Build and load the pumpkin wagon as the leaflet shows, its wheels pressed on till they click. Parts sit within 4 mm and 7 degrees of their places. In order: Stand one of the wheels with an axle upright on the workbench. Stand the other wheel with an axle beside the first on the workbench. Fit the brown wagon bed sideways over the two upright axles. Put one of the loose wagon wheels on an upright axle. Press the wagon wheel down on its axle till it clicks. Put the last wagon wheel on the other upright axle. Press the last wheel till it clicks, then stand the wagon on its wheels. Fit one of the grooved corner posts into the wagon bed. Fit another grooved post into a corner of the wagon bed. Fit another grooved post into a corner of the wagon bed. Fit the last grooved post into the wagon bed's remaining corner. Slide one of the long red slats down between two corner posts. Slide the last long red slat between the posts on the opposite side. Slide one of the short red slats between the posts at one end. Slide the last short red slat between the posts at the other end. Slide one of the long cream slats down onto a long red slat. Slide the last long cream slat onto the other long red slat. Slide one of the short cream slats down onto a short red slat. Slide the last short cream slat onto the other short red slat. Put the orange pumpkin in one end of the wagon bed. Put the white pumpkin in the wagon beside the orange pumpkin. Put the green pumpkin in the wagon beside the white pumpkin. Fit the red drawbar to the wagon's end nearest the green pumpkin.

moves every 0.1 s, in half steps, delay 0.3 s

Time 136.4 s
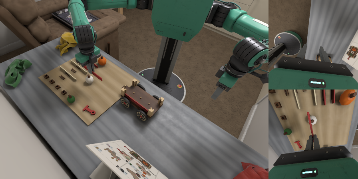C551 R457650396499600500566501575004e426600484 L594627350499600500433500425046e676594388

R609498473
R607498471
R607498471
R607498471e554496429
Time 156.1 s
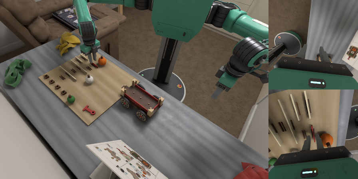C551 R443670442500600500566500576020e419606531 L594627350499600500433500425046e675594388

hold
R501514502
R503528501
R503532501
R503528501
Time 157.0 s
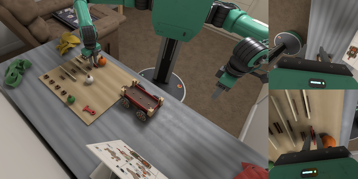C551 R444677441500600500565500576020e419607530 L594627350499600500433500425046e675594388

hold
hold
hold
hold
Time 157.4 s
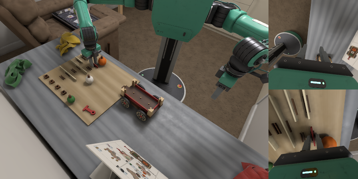C551 R444677441500600500566500576004e419607530 L594627350499600500433500425046e675594388

hold
R503476501
R501448502
R501418502e498478501
R504400500500498500500
R521400484501486502500
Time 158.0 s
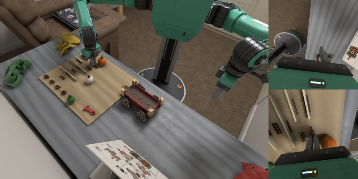C551 R444676441500600500565500576004e419607530 L594627350499600500433500425046e675594388

R539416468501472502500
R554448448500460500500
R564478437500452500500
R569494434502448499500
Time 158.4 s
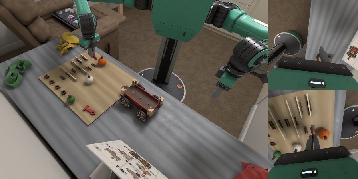C551 R446655439500600500560501580004e419602526 L594627350499600500433500425046e676594388

R571498433500446500500e512496401
R571498433500446500500e516492404
R571498433498446501500
R569498434498448501500
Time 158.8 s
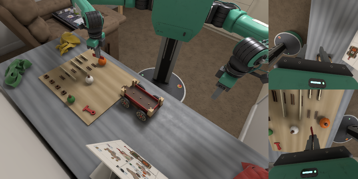C551 R459650426500600501529499596004e420602507 L594627349499600500433500425046e675594388

R569498434499448498500
R569498434499446498500
R569498434500446500500
R569498434498448501500
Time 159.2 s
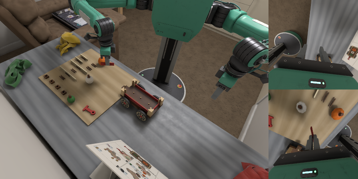C551 R472650413500600501495499600004e424601491 L594627350499600500433500425046e676594388

R569498434497448499500
R567498435499448498500e553494420
R563500440500450500500
R549504454498462501500
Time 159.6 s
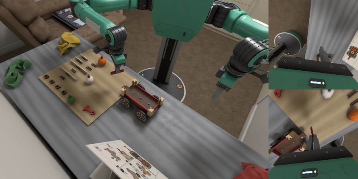C551 R488650396500600501452499588004e435601468 L594627349499600500433500425046e676594388

R532510472498476501500
R514506489499488498500
hold
R498498501
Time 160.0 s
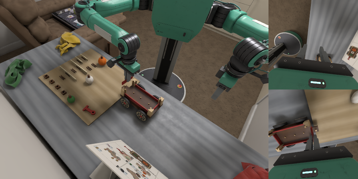C551 R500651384500600501427499569004e444601457 L595627349499600500433500425046e676594388

hold
hold
hold
hold
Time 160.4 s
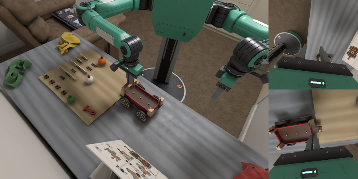C551 R501652383500600501425500566004e444601456 L594627350499600500433500425046e676594388

hold
hold
hold
R499498506
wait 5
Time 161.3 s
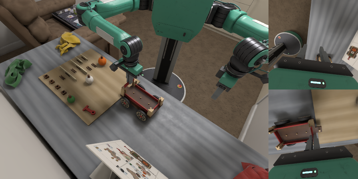C551 R501652384500600501425500566004e444601456 L594627349499600500433500425046e676594388

hold
R499508503
R500516500
R500516500
R501510502
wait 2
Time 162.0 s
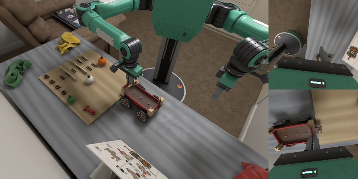C551 R501654383500600501425500566004e444602456 L594627349499600500433500425046e676594388

hold
R499520503
R498540501
R499548503
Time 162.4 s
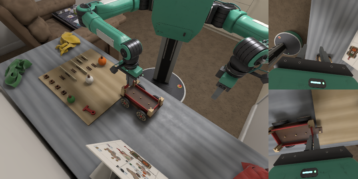C551 R501655384500600501425500566004e444603456 L594627350499600500433500425046e676594388

R499538503
R499522503
hold
hold
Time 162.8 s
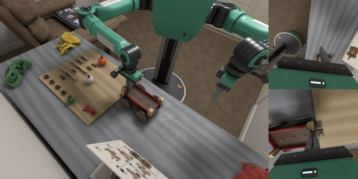C551 R501663384500600501425500566004e444606456 L594627349499600500433500425046e676594388

hold
R499500503500500500510
hold
hold
hold
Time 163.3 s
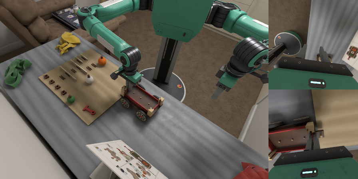C551 R501665384500600501425500566005e444608457 L594627349499600500433500425046e676594388

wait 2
R501470502
R498444504500502500506
R479436516500512500500
R457448530500524500500
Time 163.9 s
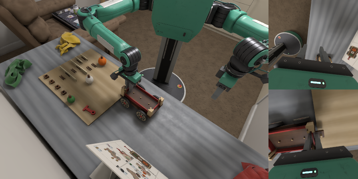C551 R501665384500600501425500566014e444608457 L594627349499600500433500425046e676594388

R436472541500534500500
R424494549500542500500
R419506552501544502500
R419506552501546502500
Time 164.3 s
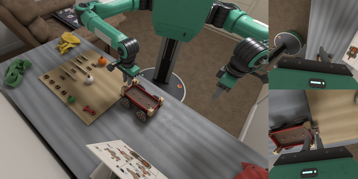C551 R497654386500600501431500572020e440603460 L595627349499600500433500425046e676594388

R421506554500546500500e460498574
R421506554500546500500
R419504552500544500500
R421506551500544500500
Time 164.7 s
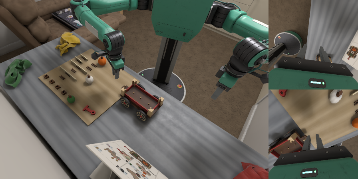C551 R480654397500600501457499590020e431603475 L594627350499600500433500425046e676594388

R421504551500544500500
R419504552500546500500
R421506554500546500500
R421506554500544500500
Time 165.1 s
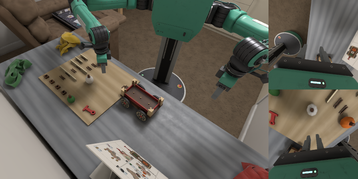C551 R461656409500600500493500600020e422603496 L594627350499600500433500425046e676594388

R421504551501544502500
R421504551501546502500
R421508551500546500500e495494558
R421514551500544500500
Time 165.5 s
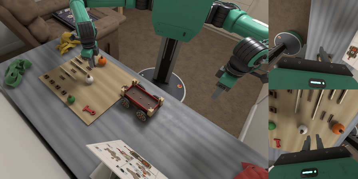C551 R444657420501600500526500597020e419604512 L594627350499600500433500425046e676594388

R430528546500540500500
R442544540500534500500
R466548525498520501500
R489542509
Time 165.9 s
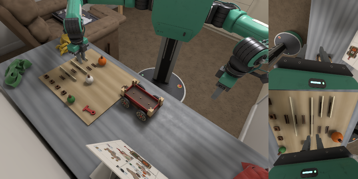C551 R427660431500600500556500583020e419604525 L594627350499600500433500425046e676594388

R503524501501500502500
hold
hold
hold
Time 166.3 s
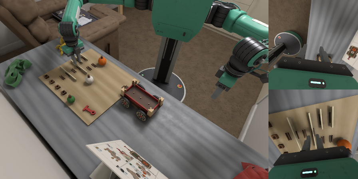C551 R421670435500600500566500575020e419606528 L594627350499600500433500425046e676594388

R501498502
hold
R502498499
hold
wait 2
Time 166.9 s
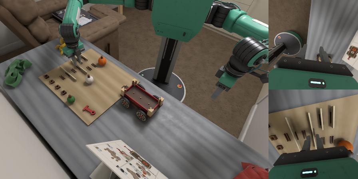C551 R421670435500600500566500575020e419606527 L594627350499600500433500425046e675594388

R501512502
R501528502
R501534502
R501528502
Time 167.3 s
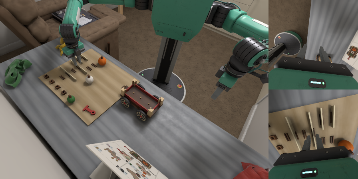C551 R421671435500600500566500575020e419606527 L594627350499600500433500425046e675594388

R501514502
hold
hold
R501498502500500500480
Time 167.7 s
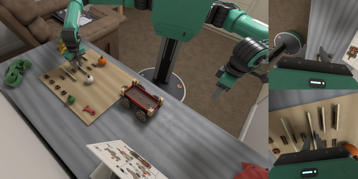C551 R421677435500600500566500575020e419607527 L594627350499600500433500425046e676594388

hold
hold
R503498501
hold
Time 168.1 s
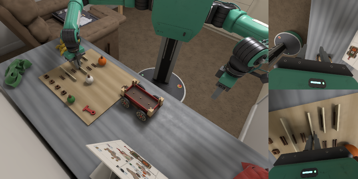C551 R421677435500600500566500575004e419607527 L594627350499600500433500425046e676594388

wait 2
R501474502
R501448502
R501418502
R506402498
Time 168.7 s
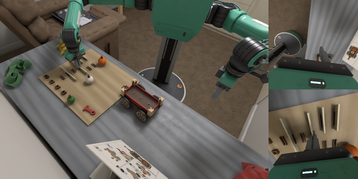C551 R421677435500600500566500575004e419607527 L594627350499600500433500425046e676594388

R523402485
R544416469e498480456
R564448449e498484435
R580478436e502494418
